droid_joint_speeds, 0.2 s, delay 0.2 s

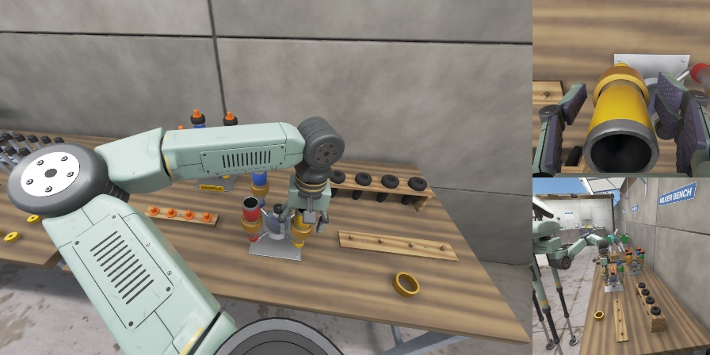R joints -65 108 74 133 66 89 110, 552 -36 157, 0 0 -100, 0 100 0, 78. Torso joints 617. Base. Head 8 42. Camera 239 12 593, 74 10 -67, 14 -99 0

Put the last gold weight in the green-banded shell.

[-0.01, 0.05, -0.15, -0.07, -0.13, 0.09, 0.03, 0.35, 0.000, 0.000, 0.000, 0.00, 0.00, 0.00]
